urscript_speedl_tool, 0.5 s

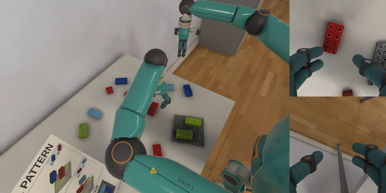R 174 577 767, 0 100 -4, -13 -4 -99, 46, tips 0 -32 146, 12 31 147, -12 31 147. L 13 569 400, -2 100 -2, 97 1 -24, 46, tips 0 32 146, 12 -31 146, -12 -31 146. Base. Camera 640, -4 79 62, 100 5 0

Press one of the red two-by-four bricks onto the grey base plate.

speedl(in_tool([0.000, 0.000, 0.000, 0.00, 0.00, 0.00]), a=5) # right
rq_move(163) # right
set_thumb([0.000, 0.000, 0.000]) # right
set_index([0.000, 0.000, 0.000]) # right
set_middle([0.000, 0.000, 0.000]) # right
speedl(in_tool([0.017, -0.031, 0.014, 0.00, 0.01, 0.35]), a=5) # left
rq_move(163) # left
set_thumb([0.000, 0.000, 0.000]) # left
set_index([0.000, 0.000, 0.000]) # left
set_middle([0.000, 0.000, 0.000]) # left
set_base([0.000, 0.000, 0.000])
